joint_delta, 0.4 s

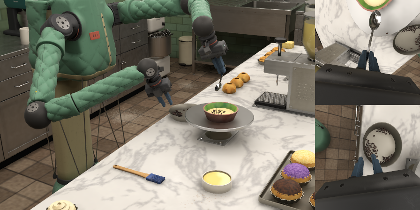R joints 40 51 -37 117 -104 84 -63, 717 -239 72, 19 44 -88, 89 29 34, 25. L joints 102 0 -99 63 -99 92 -25, 949 -172 242, 31 25 -92, -95 -2 -33, 9. Torso joints 703. Camera 1633 -1779 785, -49 79 -37, 85 52 -2

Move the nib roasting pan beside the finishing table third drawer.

R505496521516452495684493 L472642559666579481460492
